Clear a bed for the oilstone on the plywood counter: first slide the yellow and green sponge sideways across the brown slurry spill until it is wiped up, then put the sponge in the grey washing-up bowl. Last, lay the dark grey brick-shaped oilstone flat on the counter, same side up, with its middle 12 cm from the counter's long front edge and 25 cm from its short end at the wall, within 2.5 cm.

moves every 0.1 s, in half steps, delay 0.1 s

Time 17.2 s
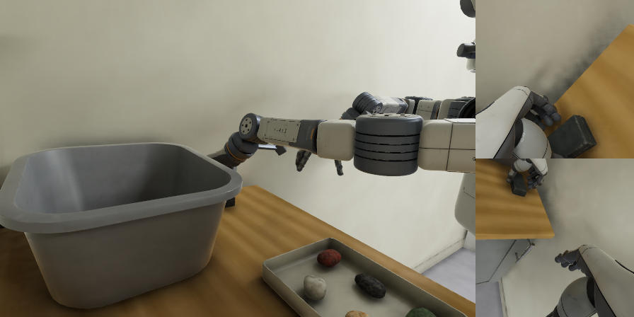C515 R563556443500600499402500521096t515488623i521606624m504606625r487607622l472604602e646509475 L487566410475596491554506416050t515496625i521432625m504431625r488432622l472431609e552516340

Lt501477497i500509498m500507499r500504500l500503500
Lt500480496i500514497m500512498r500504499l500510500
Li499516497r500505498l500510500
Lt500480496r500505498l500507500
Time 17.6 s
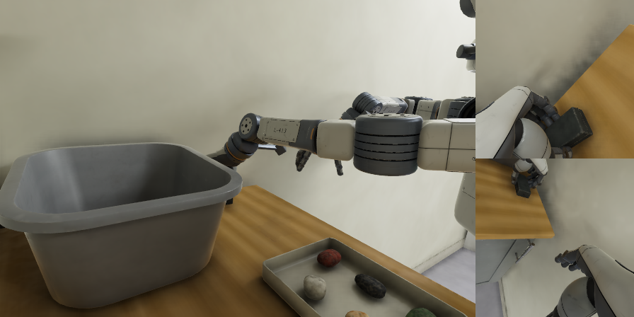C515 R563556443500600499402500521096t515488623i521606624m504606625r487607622l472604602e646509475 L487566411474596491554507416035t517486625i521436625m504435625r487434622l472437609e552516340

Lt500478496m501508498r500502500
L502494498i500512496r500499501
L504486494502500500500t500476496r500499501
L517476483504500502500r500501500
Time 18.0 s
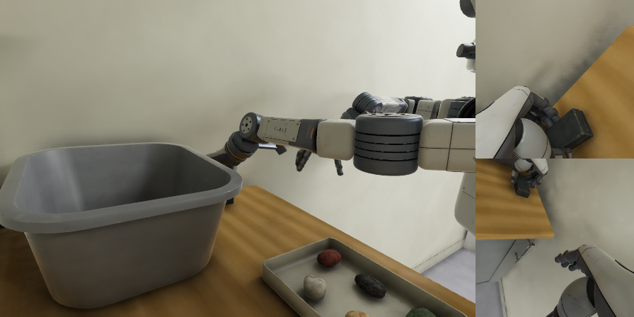C515 R563556443500600499402500521096t515488623i521606624m504606625r487607622l472604602e646509475 L488566411475596491554507416035t516487625i521437625m504436626r487435621l472442609e552516340

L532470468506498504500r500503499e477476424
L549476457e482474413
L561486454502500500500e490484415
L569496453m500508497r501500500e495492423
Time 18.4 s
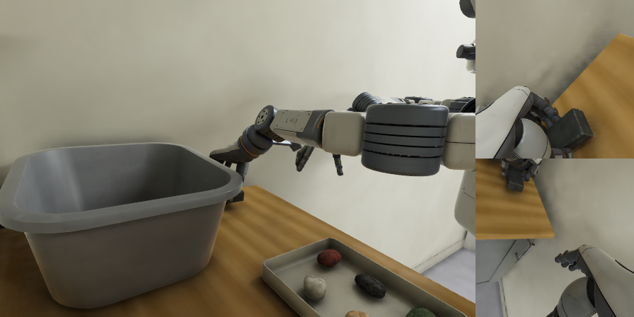C515 R563556443500600499402500521096t515488623i521606624m504606625r487607622l472604602e646509475 L495561403472596494554511417035t516487625i521437625m504436626r487437621l472442609e548512326

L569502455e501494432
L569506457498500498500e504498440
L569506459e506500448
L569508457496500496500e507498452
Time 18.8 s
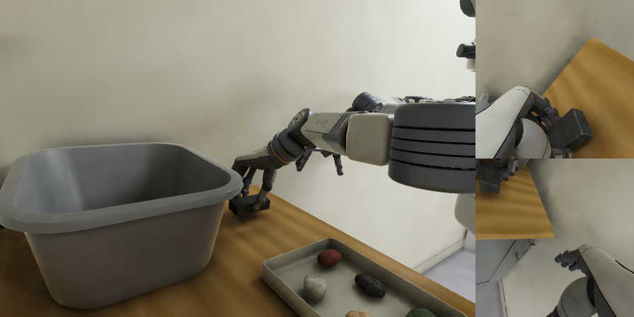C515 R563556443500600499402500521096t515488623i521606624m504606625r487607622l472604602e646509475 L510561394472596494554511417035t516487625i521437625m504436626r488437621l472442609e548511310

L569508455e509500453
L567508459496502498500e509498461
L561510464496502498500
L542512475
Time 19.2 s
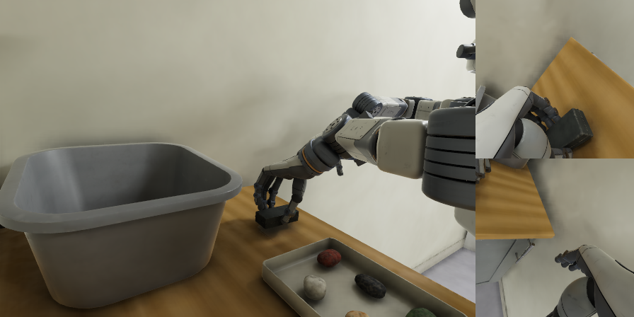C515 R563556443500600499402500521096t515488623i521606624m504606625r487607622l472604602e646509475 L525563384473596493553508416035t516487625i521437625m504436626r488437621l472442609e550511300

L525514486498500498500i499513496m500509497r499499501
L510514495
L502510500
Lt499477496r500501500
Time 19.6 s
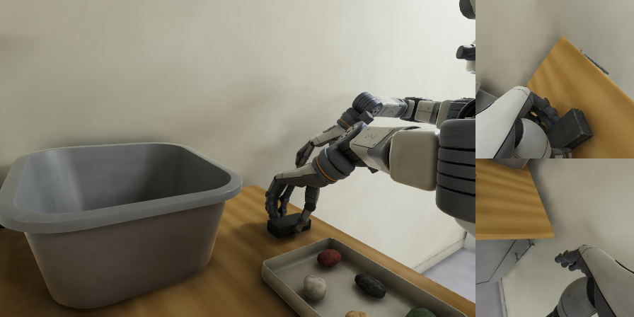C515 R563556443500600499402500521096t515488623i521606624m504606625r487607622l472604602e646510475 L529566381474596492554507416035t516487625i520437625m503436626r487436622l472442609e551512297

L500502500
hold
hold
L496498500
